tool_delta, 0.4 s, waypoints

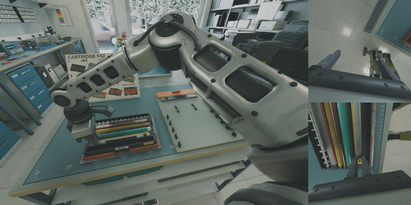R -225 363 245, 0 100 0, 38 0 -93, 13. L -478 208 14, 0 100 0, 91 0 42, 110. Base. Head -25 37. Camera 428, 0 60 80, 100 0 0

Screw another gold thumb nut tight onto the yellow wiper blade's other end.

R501499502500500499515 L501499500 B500500501
